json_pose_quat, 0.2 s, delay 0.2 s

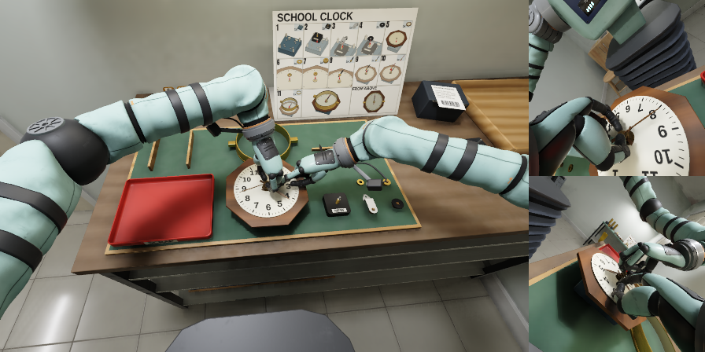R 446 -123 58, 2 27 -96, 8 96 27, 0, tips 28 66 79, 24 93 102, 5 33 54. L 436 -46 84, -1 0 -100, 86 50 -1, 0, tips 14 -29 90, 18 -46 93, 6 -38 53. Base. Head -5 46. Camera 147 -8 519, 58 -6 -81, -8 -100 1
{"right": {"position": [0.446, -0.123, 0.058], "rotation": [0.006, 0.040, 0.990, 0.135], "gripper": 0.000, "thumb": [0.028, 0.066, 0.079], "index": [0.024, 0.093, 0.102], "middle": [0.005, 0.033, 0.054]}, "left": {"position": [0.436, -0.046, 0.084], "rotation": [0.003, -0.498, -0.867, 0.001], "gripper": 0.000, "thumb": [0.014, -0.029, 0.090], "index": [0.018, -0.046, 0.093], "middle": [0.006, -0.038, 0.053]}, "base": [0.000, 0.000, 0.000], "head": [-0.086, 0.801]}

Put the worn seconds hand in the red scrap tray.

{"right": {"position": [0.446, -0.124, 0.054], "rotation": [0.006, 0.040, 0.991, 0.129], "thumb": [0.027, 0.066, 0.080], "index": [0.023, 0.086, 0.105], "middle": [0.004, 0.033, 0.053]}, "left": {"position": [0.436, -0.046, 0.092], "thumb": [0.016, -0.037, 0.087], "index": [0.017, -0.037, 0.088]}}
